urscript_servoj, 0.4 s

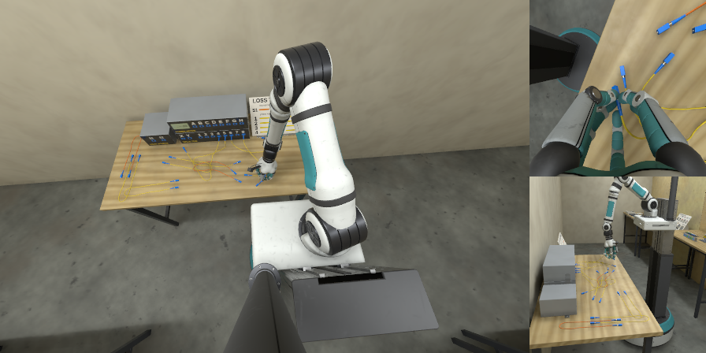R joints -16 47 122 34 22 10, 397 156 72, -19 17 -97, 87 -43 -24, 28, tips 0 -11 146, 9 2 146, 17 23 141, -17 22 141, -10 0 147. Torso joints 867. Base. Camera 3 183 950, 41 -3 -91, -8 -100 0
servoj([-0.2866, 0.8208, 2.1309, 0.5998, 0.3888, 0.1786])
rq_move(209)
set_thumb([0.000, -0.011, 0.146])
set_index([0.009, 0.002, 0.146])
set_middle([0.017, 0.023, 0.141])
set_ring([-0.017, 0.022, 0.141])
set_little([-0.010, 0.000, 0.147])
set_torso([0.867])
set_base([0.000, 0.000, 0.0000])

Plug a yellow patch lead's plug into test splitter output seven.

servoj([-0.3564, 0.7360, 2.1818, 0.5536, 0.2471, -0.1596])
rq_move(214)
set_thumb([0.000, -0.006, 0.143])
set_index([0.000, 0.000, 0.142])
set_middle([0.017, 0.022, 0.141])
set_little([-0.001, -0.002, 0.143])
